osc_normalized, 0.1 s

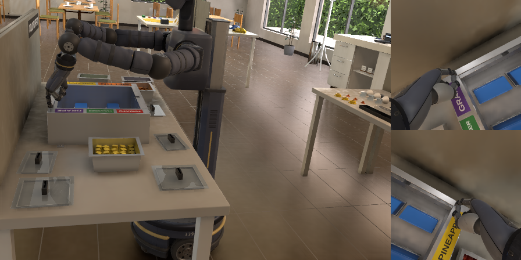R 576 73 141, -41 20 -89, 91 0 -42, 0, tips 32 78 94, 30 109 122, 5 40 64, -10 37 59, -22 37 54. L 576 454 142, -41 -21 -89, -91 -1 42, 0, tips 33 -78 95, 30 -110 122, 5 -40 64, -10 -37 58, -22 -37 54. Base. Camera 503 1902 576, -26 -90 -34, -96 25 9

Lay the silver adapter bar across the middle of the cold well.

[0.003, -0.040, -0.002, 0.000, 0.000, 0.000, 1.00, 0.000, 0.000, 0.000, -0.003, -0.008, 0.001, 0.000, 0.000, 0.000, 0.000, 0.000, 0.000, 0.000, 0.000, 0.000, -0.001, 0.035, 0.000, 0.000, 0.000, 0.000, 1.00, 0.000, 0.000, 0.000, -0.001, -0.006, -0.007, 0.000, 0.000, 0.000, 0.000, 0.000, 0.000, 0.000, 0.000, 0.000, 0.000, 0.000, 0.000]
